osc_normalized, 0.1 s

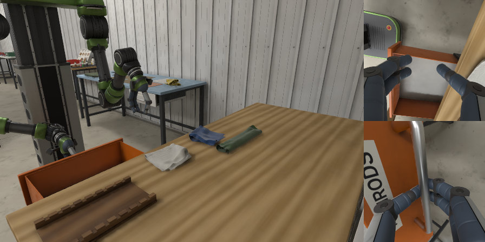R 353 -88 745, 71 0 -71, -71 0 -71, 0, tips 0 -7 142, 12 3 144, -12 3 144. L 512 165 986, 0 0 -100, 99 10 0, 41, tips 0 29 145, 12 -28 146, -12 -29 146. Base. Camera 1307 -413 1279, -65 68 -34, 73 68 -1

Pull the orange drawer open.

[-0.023, -0.003, 0.000, 0.000, 0.000, 0.000, 1.00, 0.000, 0.000, 0.000, 0.000, 0.000, 0.000, 0.000, 0.000, 0.000, 0.000, 0.000, 0.000, 0.000, 0.000, 0.000, 0.36, 0.000, 0.000, 0.000, 0.000, 0.000, 0.000, 0.000, 0.000, 0.000, 0.000, 0.000, 0.000]
